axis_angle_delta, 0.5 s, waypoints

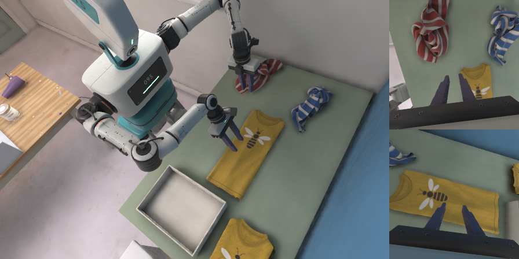R 510 45 76, 46 -1 -89, 9 -99 6, 50. L 422 294 136, 14 0 -99, 99 -1 14, 29. Base. Camera 770 -321 1004, -43 30 -85, 80 57 -20

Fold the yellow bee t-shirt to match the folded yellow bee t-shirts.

right position: 1.4 2.1 -1.0; rotation: 0.50 0.10 -0.86 6.6; gripper: 5.0
left position: 0.1 0.3 0.6; rotation: 0.05 1.00 0.01 3.1
base: 0.0 0.0 0.0
